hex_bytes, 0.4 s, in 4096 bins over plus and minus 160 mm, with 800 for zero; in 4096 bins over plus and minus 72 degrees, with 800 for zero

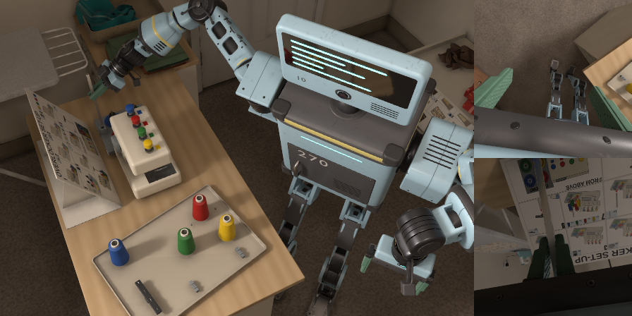R -486 1216 1214, -72 59 -37, 45 -1 -89, 9. L 352 1024 459, -1 100 0, -90 -1 43, 110. Base. Camera 1430, 1 79 61, 100 -1 0

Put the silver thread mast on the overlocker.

81F87784E800800800FED800800800800800800000800800800
